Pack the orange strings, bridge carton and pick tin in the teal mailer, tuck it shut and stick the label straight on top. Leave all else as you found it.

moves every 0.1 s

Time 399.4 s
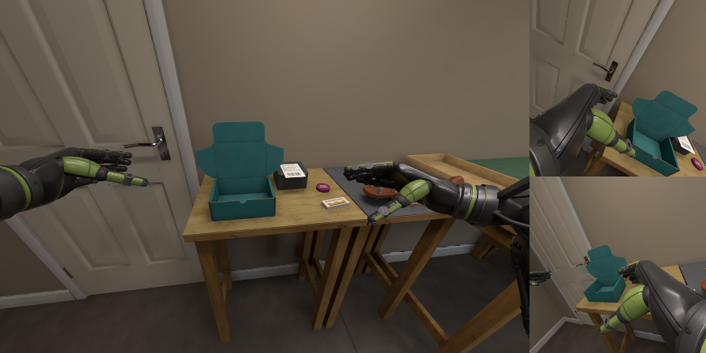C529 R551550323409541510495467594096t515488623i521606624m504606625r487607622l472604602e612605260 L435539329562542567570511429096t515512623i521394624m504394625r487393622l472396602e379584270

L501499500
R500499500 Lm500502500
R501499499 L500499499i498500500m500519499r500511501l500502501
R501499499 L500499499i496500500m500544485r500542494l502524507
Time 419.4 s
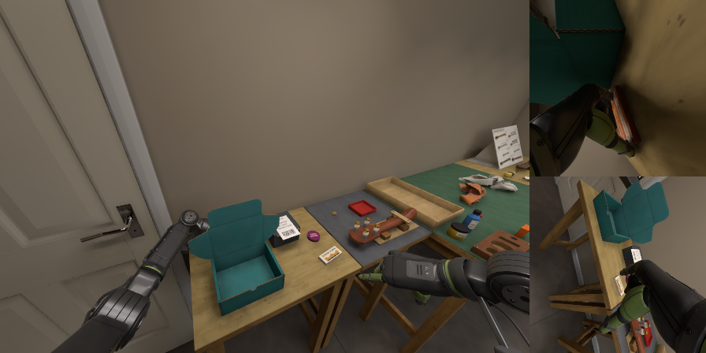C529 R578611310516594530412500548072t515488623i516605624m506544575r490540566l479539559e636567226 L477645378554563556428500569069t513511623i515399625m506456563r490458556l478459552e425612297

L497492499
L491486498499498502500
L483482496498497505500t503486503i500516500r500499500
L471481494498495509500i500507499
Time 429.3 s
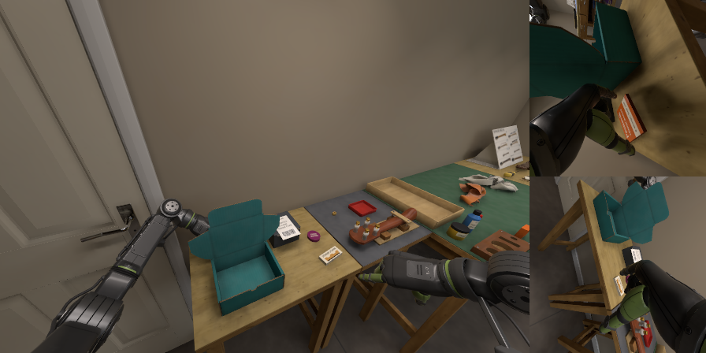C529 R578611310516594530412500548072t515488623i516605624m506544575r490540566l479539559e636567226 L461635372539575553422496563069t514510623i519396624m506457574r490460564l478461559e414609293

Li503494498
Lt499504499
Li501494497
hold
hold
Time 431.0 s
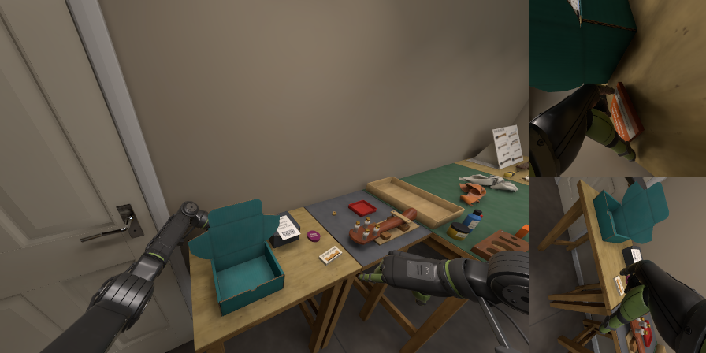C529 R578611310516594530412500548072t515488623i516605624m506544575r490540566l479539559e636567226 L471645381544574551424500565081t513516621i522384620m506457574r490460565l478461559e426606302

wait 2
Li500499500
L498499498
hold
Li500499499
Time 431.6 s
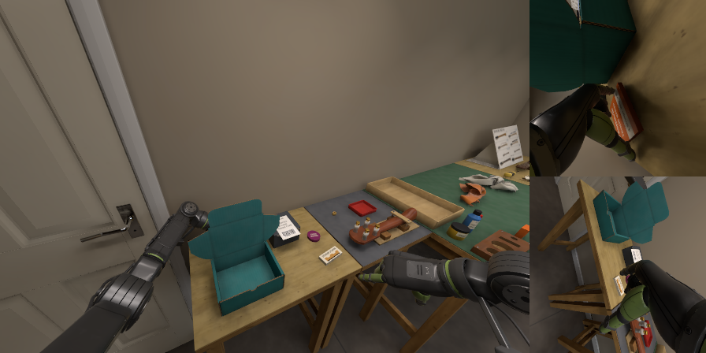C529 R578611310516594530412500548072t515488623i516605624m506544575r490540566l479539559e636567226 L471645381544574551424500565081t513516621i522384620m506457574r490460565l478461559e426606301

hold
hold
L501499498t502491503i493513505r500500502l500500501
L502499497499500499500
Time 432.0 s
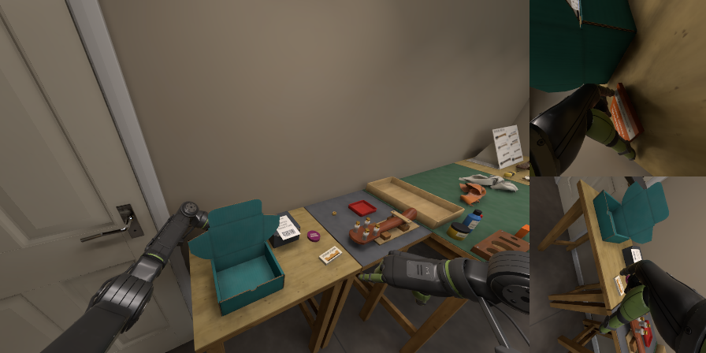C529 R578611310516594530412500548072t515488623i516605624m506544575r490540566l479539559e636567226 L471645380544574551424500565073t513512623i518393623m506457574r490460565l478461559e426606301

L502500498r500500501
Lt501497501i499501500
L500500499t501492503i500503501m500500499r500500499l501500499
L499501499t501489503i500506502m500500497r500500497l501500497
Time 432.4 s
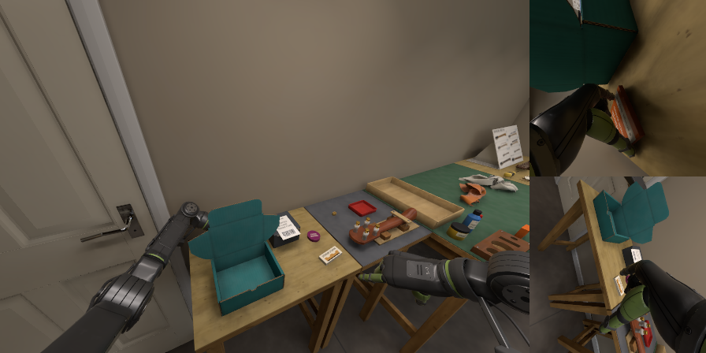C529 R578611310516594530412500548072t515488623i516605624m506544575r490540566l479539559e636567226 L472645380544574550424501565069t513511623i515397625m506457574r490460566l479461559e426606301

Li501505502
Li501506502m500500497r500500497
Lm500500497r500500497l501499497
Lm500500497
Lt501491502m500500497r500500497
Lm500500497r500499497l500500498
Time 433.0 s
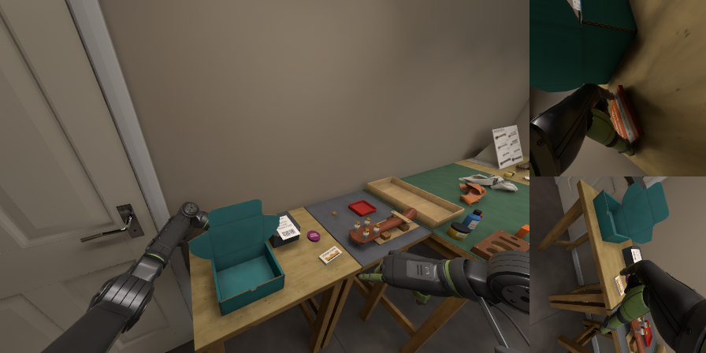C529 R578611310516594530412500548072t515488623i516605624m506544575r490540566l479539559e636567226 L472645380544574550424501565068t513510624i515397625m506456568r490460560l479460554e426606301

hold
Lm500499497l500499499
hold
Lr500499499l500499499
hold
L499500498500499500500
L498500496500498500500
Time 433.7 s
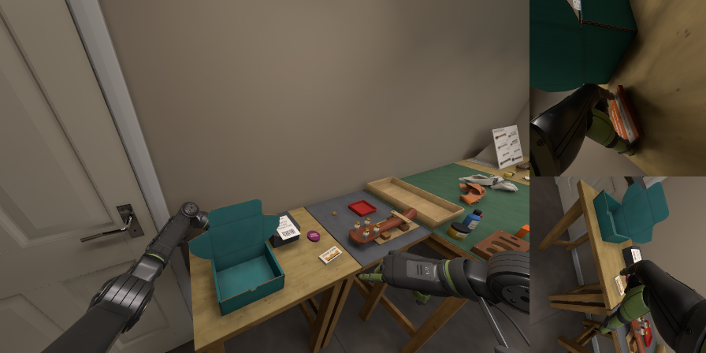C529 R578611310516594530412500548072t515488623i516605624m506544575r490540566l479539559e636567226 L472645380544574550424501565068t513510624i515397625m506455564r490458558l478459552e426606301

L496500495500497500500
L494500493500495500500
L493500492500493501500t500492502i502506502
L492500490499492501500
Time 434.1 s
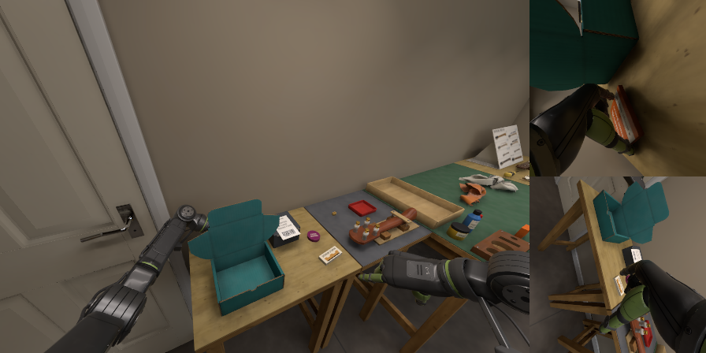C529 R578611310516594530412500548072t515488623i516605624m506544575r490540566l479539559e636567226 L470645378540575553419501559068t513509624i515397625m506455564r490458558l478459552e422610297

L491500489497490502500
L490499489495489503500
L489499490493489504500
L489499490490489505500
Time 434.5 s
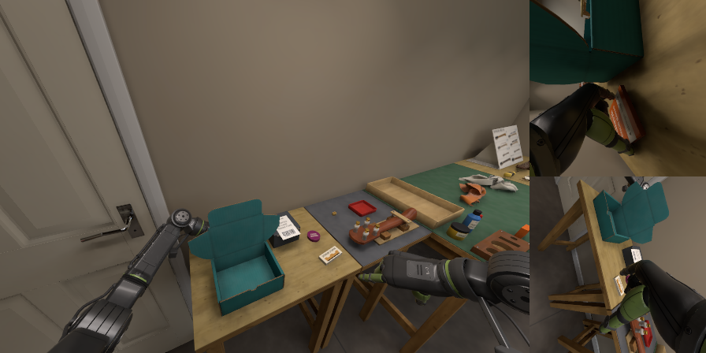C529 R578611310516594530412500548072t515488623i516605624m506544575r490540566l479539559e636567226 L465645374529580553411502546068t513509624i516397625m506455564r490458558l478459552e417613291

L489499490488489506500
L490498490487489506500
L489498491486489506500
L489498492485490505500
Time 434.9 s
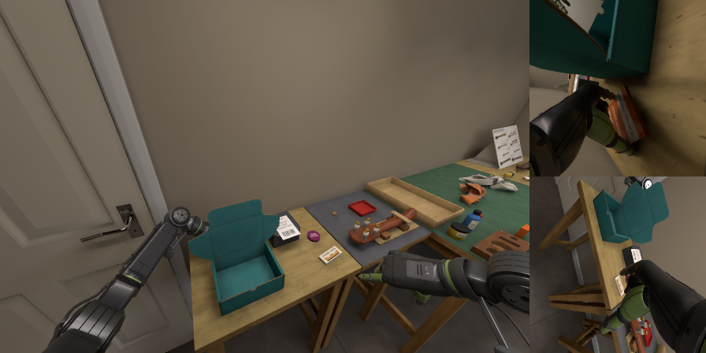C529 R578611310516594530412500548072t515488623i516605624m506544575r490540566l479539559e636567226 L461645370515590542405501532068t512509624i517397625m506455564r490458558l478459552e414612290

L490498494485491504500
L490499497487491503500
L491499498488492503500t502492503i499506502
L493499498490494502500
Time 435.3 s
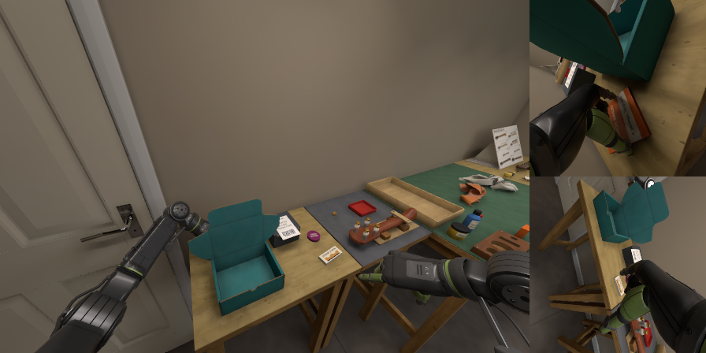C529 R578611310516594530412500548072t515488623i516605624m506544575r490540566l479539559e636567226 L456645367505598521402501517068t511509624i517397625m506455564r490458558l478459552e415609294

L495499498493496501500
L496500498495497501500
Lt503491503
hold
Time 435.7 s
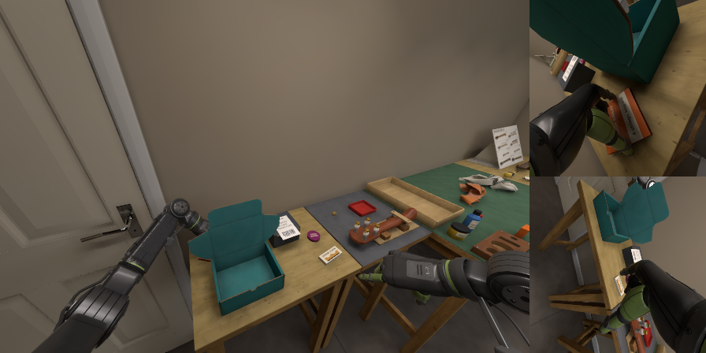C529 R578611310516594530412500548072t515488623i516605624m506544575r490540566l479539559e636567226 L455645367502599514401501513068t512509624i516397625m506455564r490458558l478459552e415607295

hold
Lt503489503i499508502r500499499
L499501499i499509502m500500499
Lt503488503l500499499
Lt503488503r499499499
L499502500
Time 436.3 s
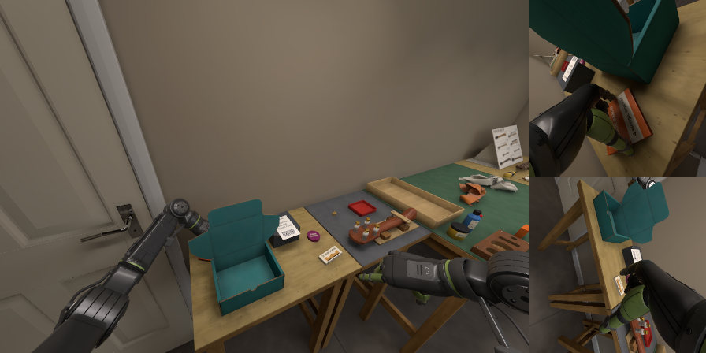C529 R578611310516594530412500548072t515488623i516605624m506544575r490540566l479539559e636567226 L455645367503599514401501513068t513510624i515398625m506455564r490457556l478458551e415607295

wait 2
L499499499
L499496499
L499492500
L500489500t499487503i500506502m500499499
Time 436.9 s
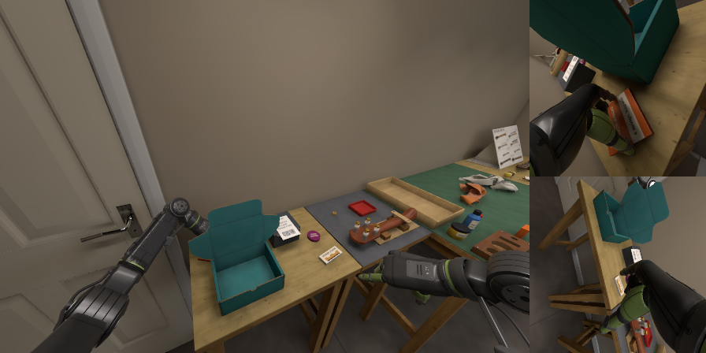C529 R578611310516594530412500548072t515488623i516605624m506544575r490540566l479539559e636567226 L455643367502599513401501513068t515511624i515399625m506455563r489457556l478458551e415607295

L500489499
L500490498
L499493499
hold
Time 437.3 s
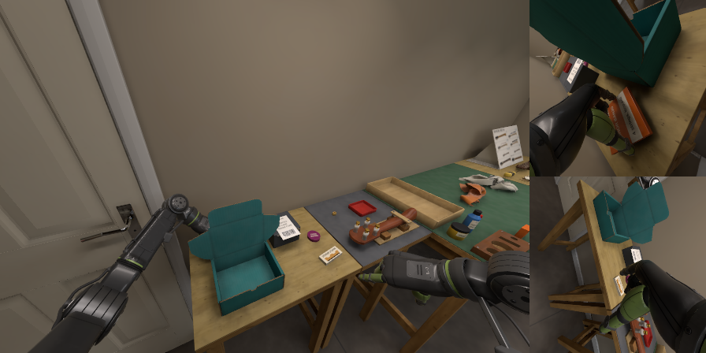C529 R578611310516594530412500548072t515488623i516605624m506544575r490540566l479539559e636567226 L455640367503599514401501513068t514510624i515398625m506454563r489457556l478458551e415606296

hold
L500499499
Lt499488503i501508502
L498498498500499500500
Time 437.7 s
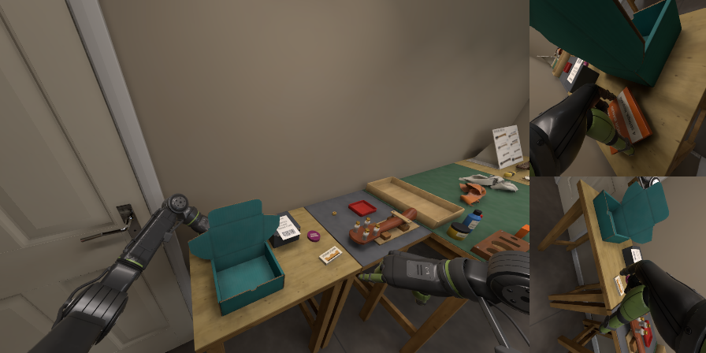C529 R578611310516594530412500548072t515488623i516605624m506544575r490540566l479539559e636567226 L455640367503599514401501513069t513510624i516398625m506454563r489457556l478458551e415606296

L495496497500498500500
L493495495500497500500
L492494494499497500500
L492494494499497500500
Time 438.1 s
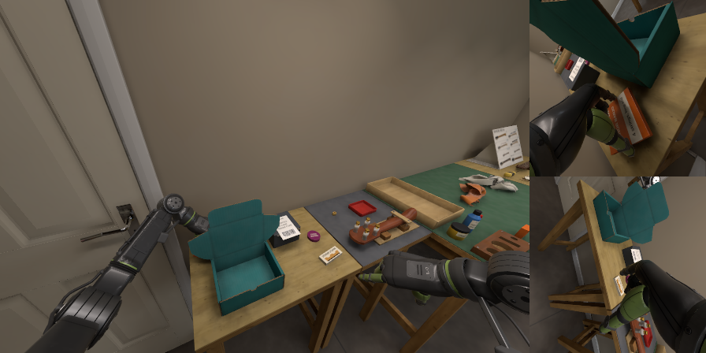C529 R578611310516594530412500548072t515488623i516605624m506544575r490540566l479539559e636567226 L452638365502599513400501509069t512510623i516399625m506454563r489457556l478458551e412606294

L493494496500497500500
L496497497
L498499498500499500500t501487503i500505501
hold
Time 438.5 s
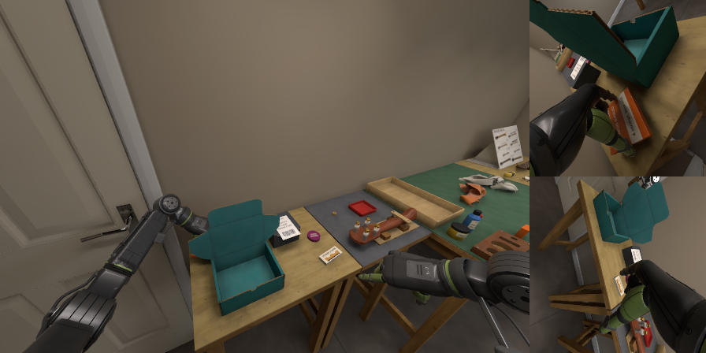C529 R578611310516594530412500548072t515488623i516605624m506544575r490540566l479539559e636567226 L450637364501599513400501506069t513510623i516399625m506454563r489457556l478458551e411606293

hold
L490496495501498501500
L478493489502495502500
L466491480503492503500
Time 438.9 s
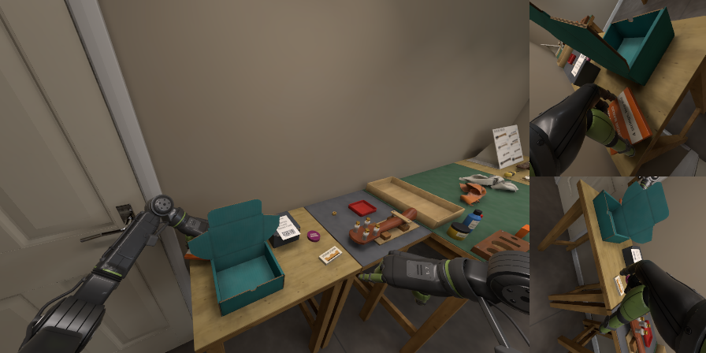C529 R578611310516594530412500548072t515488623i516605624m506544575r490540566l479539559e636567226 L444636361498599515400498501069t513510623i517399625m506454563r489457556l478458551e407606289

L460490472503491503500
L462491463502490502500
L469492457501490502500
L482491452499491501500
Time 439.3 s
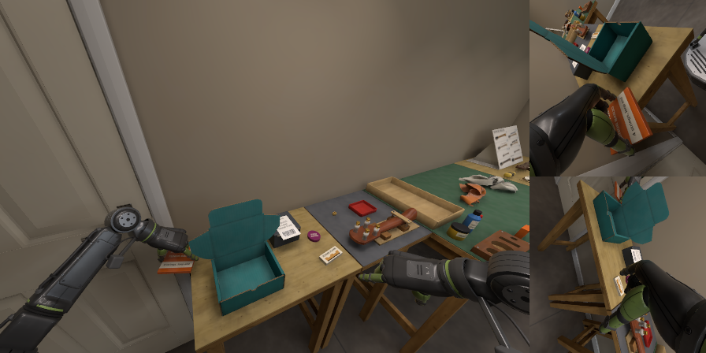C529 R578611310516594530412500548072t515488623i516605624m506544575r490540566l479539559e637567226 L430633348493598518401495487069t513510623i517399625m506454563r489457556l478458551e391606272

L493489449497492501500
L507487450495493500500
L519484454494493499500
L531480464495493499500
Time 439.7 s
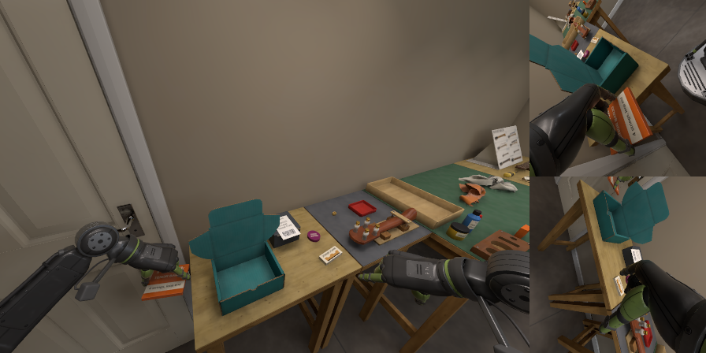C529 R578611310516594530412500548072t515488623i516605624m506544575r490540566l479539559e636567227 L433626325491599510403494475069t513510623i517399625m506454563r489457556l478458551e383603256

L540478474495494500500
L546479487497495500500t501486503i499505501
L549481497499495499500
L551486506501496499500e526513542
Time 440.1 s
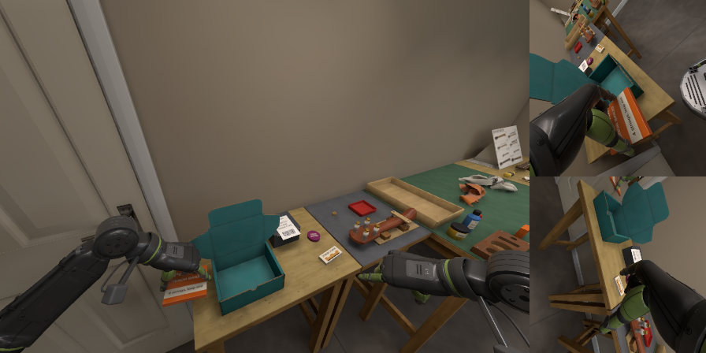C529 R578611310516594530412500548072t515488623i516605624m506544575r490540566l479539559e636567227 L453618321490599507406493468069t513510624i516399625m506454563r489457556l478458551e385602265

L552491513503496499500e535518544
L551498518505496499500
L549504521506497499500
L547511522508497499500
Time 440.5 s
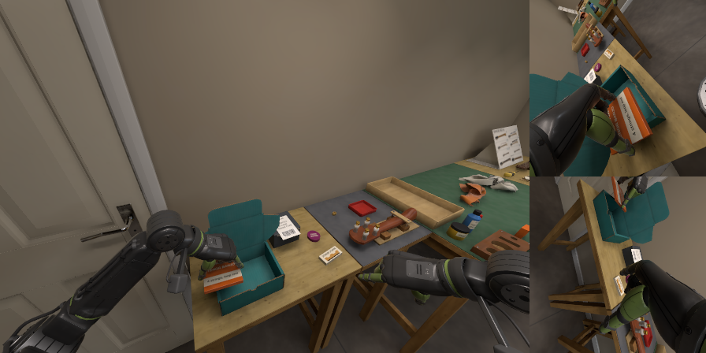C529 R578611310516594530412500548072t515488623i516605624m506544575r490540566l479539559e636567227 L472618328490599512407495463068t513510624i516399625m506454563r489457556l478458551e401609282

L545516522509497500500
L537522520508497500500
L527527516507498499500
L513534510505499499500
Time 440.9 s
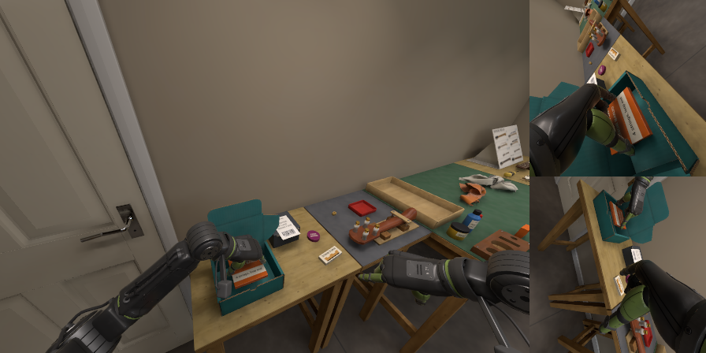C529 R578611310516594530412500548072t515488623i516605624m506544575r490540566l479539559e636567226 L489627337489597522409499459068t513510624i516399625m506454563r489457556l478458551e414616286

L503538504
L498534501
L497527500
L498518499
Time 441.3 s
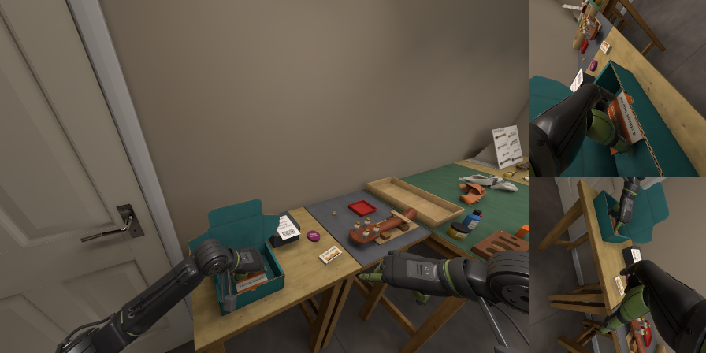C529 R578611310516594530412500548072t515488623i516605624m506544575r490540566l479539559e636567226 L490641339489597523409500459068t513510624i516399625m506454563r489457556l478458551e414620280

L499511499
hold
hold
hold
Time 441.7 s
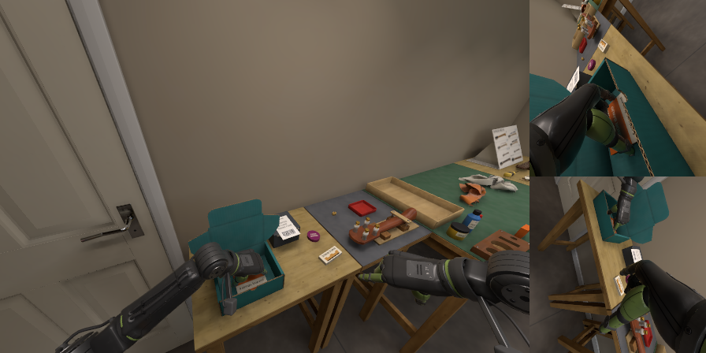C529 R578611310516594530412500548072t515488623i516605624m506544575r490540566l479539559e636567227 L490644339489597524409500459069t513510624i516399625m506454563r489457556l478458551e414621279

R497503506503502498500t500511501i500489501 Lt500493502i500502501
R494508516506504495500 L499498499t500501500i500499500
R489515529509507491500t500513501i500486501 L499491499t500502499i500498499
R486520540512510488500t500512500i500494500 L499481499t500503499i500497499
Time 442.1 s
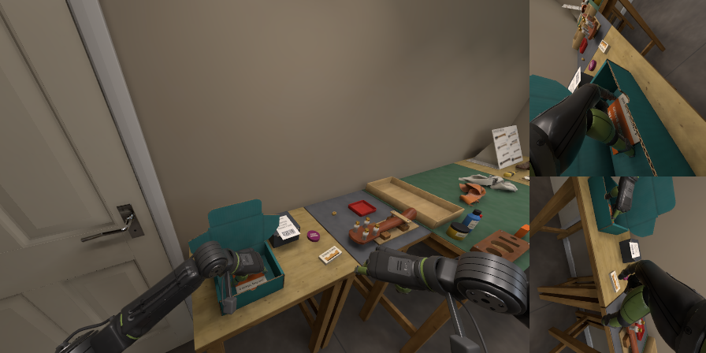C529 R576616320528589537416503555052t515501624i516592625m506544575r490540566l479539559e635572234 L490642339489597524409500459071t513512623i516398625m506454563r489457556l478458551e414621280

R483523546513513488500t500506500i500494500 L497468499500499499500m500500501r500501501l500500501
R482525549513514490500t500505500i500495500 L495458497499497497500t501501500m500501505r500502503l501502503
R481526549510515493500t500504500i500495500m500500499 L488455493497494491500m500501506r501503504l501503504e493493503
R480527548508516495500t500511500i500489500m500500497r500501498l500501498 L479456489496490484500m500500506r500502506l500501504e483496490
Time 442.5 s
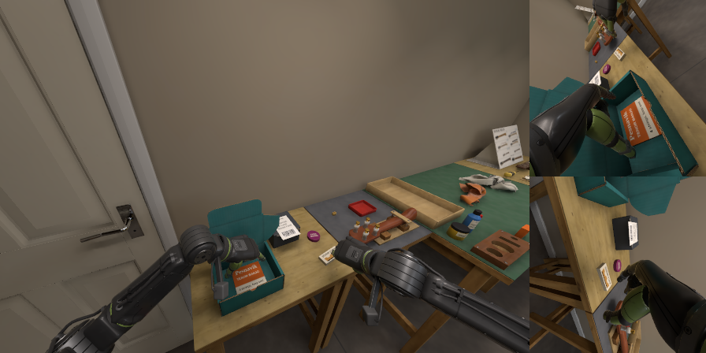C529 R570627341547578541430504572041t515508624i516585625m506544574r490540566l479539559e624589255 L487625336497598521412508453073t514513623i516395624m506456568r490459560l478460554e412617283

R480526546506516498500t500502500i500497500m500500499r500500499l500501500 L469460486494485478500t501499501m500500506r500500504l500500502e472499474
R481525542504515500500t500498500i500502500m500500501l500500501 L461465483492482474500m500501505r500500504l500500502e468501461
R486519532502511501500r500500501 L458466483491480473500m500501504e470503453
R491513520501507501500 L458466483490479473500r500500502l500500502e478504452
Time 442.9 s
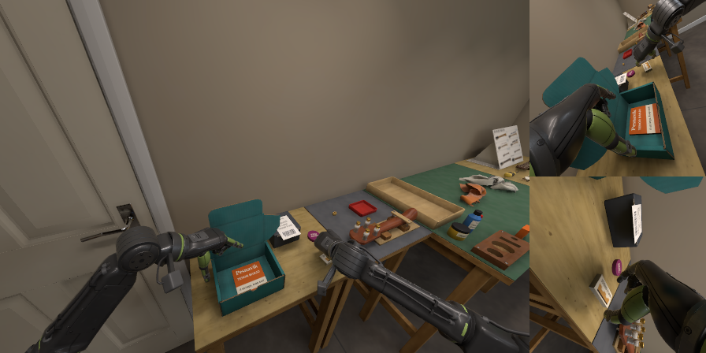C529 R564637357554576535445501584041t515508624i516585625m506544574r490540566l479539560e609600270 L472609329530594514436531430071t515512623i516395624m506456574r490460564l478460557e401617267

R497505510501504501500 L459466487490478474500r500500502e488506458
L462466492490477475500l501500502
L466466501490475476500
L470466511490474477500
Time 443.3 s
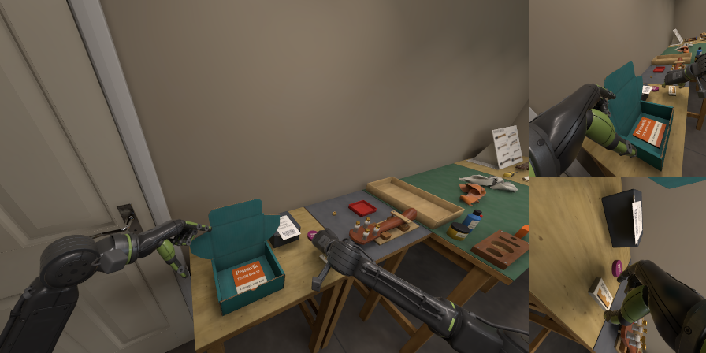C529 R563638359555577534447500585041t515508624i516585625m506544575r490540566l479539560e606601272 L457594328557580517477536409071t515512623i516395624m506456574r490460566l479460559e398620254

L476466523489473479500l500501501
L482466532489473480500
L487468539490473481500
L489469543491472481500e508486544
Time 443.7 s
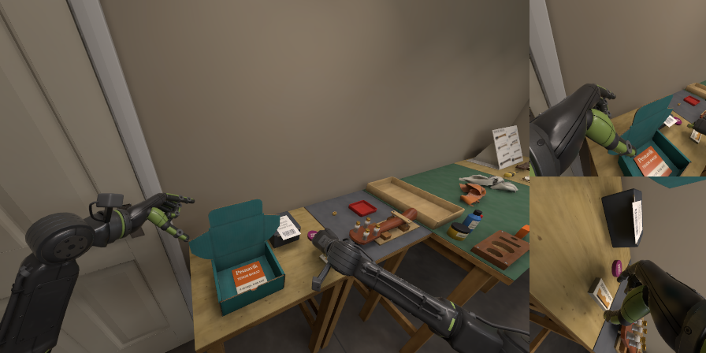C529 R564638359555576534447500585041t515508624i516585625m506544575r490540566l479539560e606601272 L450580343570564532524521405071t515512623i516395624m506456574r490460566l478461560e399617264

L491469543491473482500e511484547
L493472540492475484500
L495479530494480489500
L497485519496486493500
